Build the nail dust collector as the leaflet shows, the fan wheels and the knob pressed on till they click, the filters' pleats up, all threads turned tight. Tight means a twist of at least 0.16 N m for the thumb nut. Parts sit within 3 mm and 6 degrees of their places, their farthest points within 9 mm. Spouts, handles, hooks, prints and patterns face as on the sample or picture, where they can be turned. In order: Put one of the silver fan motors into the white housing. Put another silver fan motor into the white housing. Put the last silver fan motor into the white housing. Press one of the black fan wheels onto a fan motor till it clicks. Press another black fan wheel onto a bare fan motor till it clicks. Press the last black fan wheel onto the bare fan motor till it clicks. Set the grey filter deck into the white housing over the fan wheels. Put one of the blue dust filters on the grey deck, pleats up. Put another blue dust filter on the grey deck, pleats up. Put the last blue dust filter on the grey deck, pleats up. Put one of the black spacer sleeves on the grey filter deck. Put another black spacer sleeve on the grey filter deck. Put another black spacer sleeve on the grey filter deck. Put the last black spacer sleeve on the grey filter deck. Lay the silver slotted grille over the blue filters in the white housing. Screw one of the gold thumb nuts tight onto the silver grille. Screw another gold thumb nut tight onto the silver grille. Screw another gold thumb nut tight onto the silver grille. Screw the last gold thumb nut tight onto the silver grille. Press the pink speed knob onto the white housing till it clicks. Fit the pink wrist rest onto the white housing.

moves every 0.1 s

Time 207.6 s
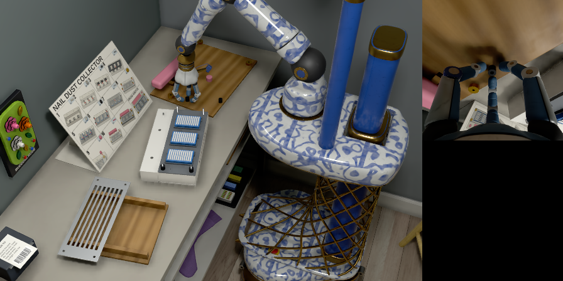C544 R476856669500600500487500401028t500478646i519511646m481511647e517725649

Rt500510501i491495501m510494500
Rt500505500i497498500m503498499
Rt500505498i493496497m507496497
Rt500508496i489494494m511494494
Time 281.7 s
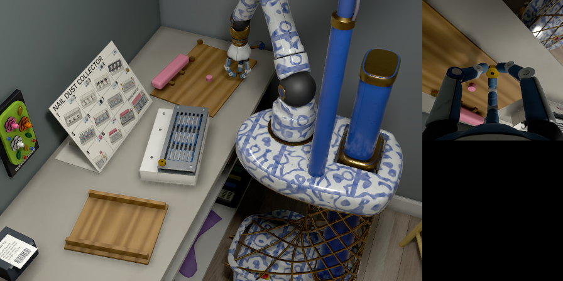C544 R525843691500600501473500404019t500482646i515508646m484509646e544716643

R478491439499475500500e493475472
R479491439499474500500e494478471
R479491439499474500500
R478491439499474500500
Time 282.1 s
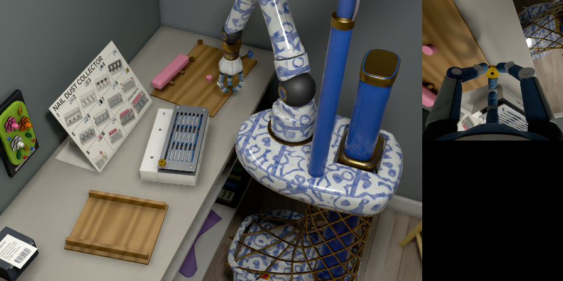C544 R517840665500600501510501401019t500482646i515508646m484509646e541706630

R478491439499474499500
R479492439499474499500i485494492m515490491
R479492439499474500500
R478491439499473500500
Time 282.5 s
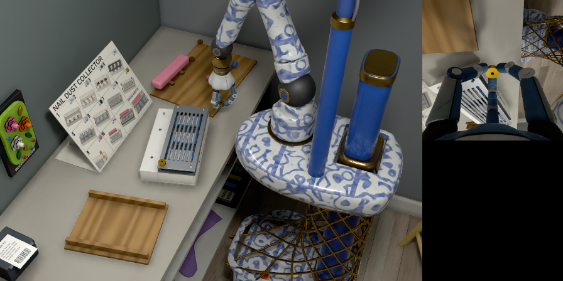C544 R507835636500600501551501414019t500482646i514508646m484509646e538700617

R478491439499474500500
R478491439499474500500
R478492439499475500500
R478492439499475500500
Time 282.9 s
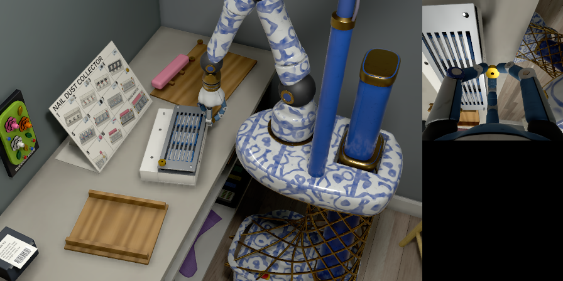C544 R500832613500600501576501435019t500482646i514508646m484509646e535696605

R478491439498476500500e492496476
R478491439498477500500e492498477
R478492440499478500500e490500480
R479493442499480500500
